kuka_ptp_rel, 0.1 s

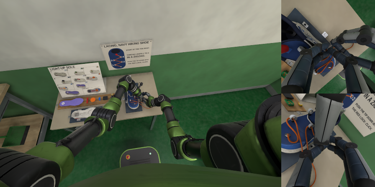R joints 1 1 73 47 -66 -12, 584 -97 113, 80 41 -44, 60 -55 59, 0, tips 0 -6 145, 12 9 147, -12 4 145. L joints -20 31 44 42 -85 47, 589 -64 115, 20 -22 -95, -75 -66 -1, 0, tips 0 7 145, 12 -7 148, -12 -2 145. Torso joints 834. Base. Head -8 60. Camera 101 -10 1003, 49 -7 -87, -14 -99 0

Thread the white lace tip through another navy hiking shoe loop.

R: GRIP(2.0)
R: SET_thumb({thumb_x 0.0, thumb_y -2.4, thumb_z -0.8})
R: SET_index({index_x 0.0, index_y 1.4, index_z -0.8})
R: SET_middle({middle_x 0.0, middle_y 2.1, middle_z 0.0})
